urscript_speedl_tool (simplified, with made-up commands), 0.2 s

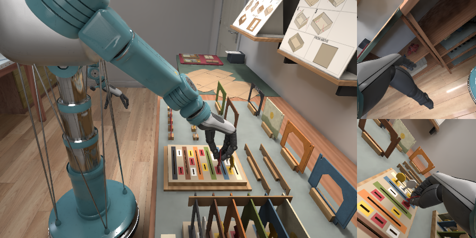R 136 391 509, 10 99 -8, 99 -9 13, 0, tips 15 40 125, 21 55 126, 4 54 125. L -327 599 1178, -1 100 0, -98 -1 -21, 96, tips 15 12 123, 21 -106 124, 4 -106 125. Base. Camera 1317, 3 49 87, 100 -5 0

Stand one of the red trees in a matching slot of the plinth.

right: speedl(in_tool([-0.002, 0.000, 0.000, 0.00, 0.00, 0.00]), a=5)
right: rq_move(255)
right: set_thumb([0.000, 0.000, 0.000])
right: set_index([0.000, 0.000, 0.000])
right: set_middle([0.000, 0.000, 0.000])
left: speedl(in_tool([0.000, 0.000, 0.000, 0.00, 0.00, 0.00]), a=5)
left: rq_move(0)
left: set_thumb([0.000, 0.000, 0.000])
left: set_index([0.000, 0.000, 0.000])
left: set_middle([0.000, 0.000, 0.000])
set_base([0.000, 0.000, 0.00])
